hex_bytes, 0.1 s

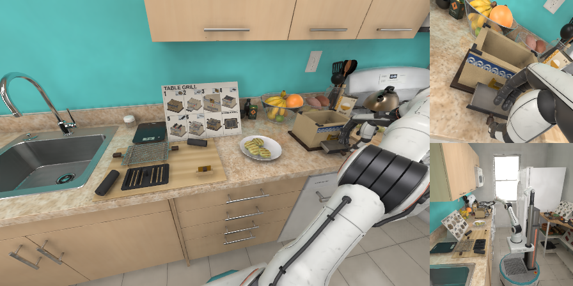R 605 424 583, -7 100 4, 6 -4 100, 35, tips 21 37 177, 34 94 179, 9 94 178, -15 60 80, -32 59 73. Base. Camera 506, 0 58 81, 100 0 0

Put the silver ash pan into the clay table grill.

7FF7CC80C7D88338E1BC78008008008008008008008008008008008007FF7FD811800800800
